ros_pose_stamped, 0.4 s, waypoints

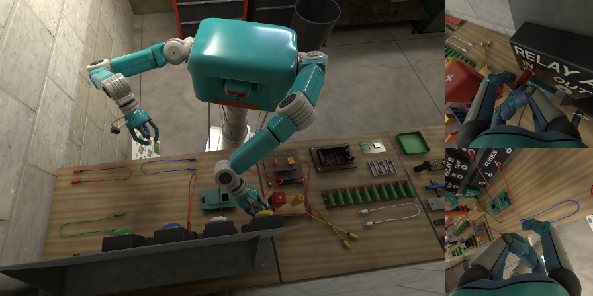R 432 -281 1109, 43 43 -79, -73 -35 -59, 0, tips 0 22 80, 15 0 123, 0 -7 98, -15 0 123. L 609 160 1038, 40 71 -58, 89 -16 43, 0, tips 0 -22 80, 15 0 123, 0 8 97, -15 0 123. Base. Camera 755 34 1860, -41 -6 -91, -17 98 1
right_pose: {position: {x: 0.4318, y: -0.2810, z: 1.1092}, orientation: {x: -0.817, y: 0.478, z: -0.079, w: 0.312}}
right_gripper: {position: 0.0000}
right_thumb: {thumb_x: 0.0000, thumb_y: 0.0222, thumb_z: 0.0800}
right_index: {index_x: 0.0155, index_y: 0.0000, index_z: 0.1233}
right_middle: {middle_x: 0.0000, middle_y: -0.0074, middle_z: 0.0983}
right_ring: {ring_x: -0.0151, ring_y: 0.0000, ring_z: 0.1229}
left_pose: {position: {x: 0.6094, y: 0.1602, z: 1.0376}, orientation: {x: -0.619, y: -0.638, z: -0.444, w: 0.114}}
left_gripper: {position: 0.0000}
left_thumb: {thumb_x: 0.0000, thumb_y: -0.0219, thumb_z: 0.0797}
left_index: {index_x: 0.0151, index_y: 0.0000, index_z: 0.1234}
left_middle: {middle_x: 0.0000, middle_y: 0.0080, middle_z: 0.0974}
left_ring: {ring_x: -0.0152, ring_y: 0.0000, ring_z: 0.1229}
base: {forward: 0.0000, left: 0.0000, turn_left: 0.000}

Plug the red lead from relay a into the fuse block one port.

right_pose: {position: {x: 0.4318, y: -0.2809, z: 1.1093}, orientation: {x: -0.816, y: 0.479, z: -0.078, w: 0.315}}
right_thumb: {thumb_x: 0.0000, thumb_y: 0.0236, thumb_z: 0.0854}
right_index: {index_x: 0.0154, index_y: 0.0000, index_z: 0.1233}
right_middle: {middle_x: 0.0000, middle_y: -0.0173, middle_z: 0.0872}
right_ring: {ring_x: -0.0143, ring_y: 0.0000, ring_z: 0.1227}
left_pose: {position: {x: 0.5694, y: 0.1248, z: 1.0648}, orientation: {x: -0.646, y: -0.620, z: -0.438, w: 0.080}}
left_thumb: {thumb_x: 0.0000, thumb_y: -0.0234, thumb_z: 0.0851}
left_index: {index_x: 0.0149, index_y: 0.0000, index_z: 0.1234}
left_middle: {middle_x: 0.0000, middle_y: 0.0169, middle_z: 0.0868}
left_ring: {ring_x: -0.0146, ring_y: 0.0000, ring_z: 0.1226}
base: {forward: 0.0003, left: 0.0000, turn_left: 0.000}
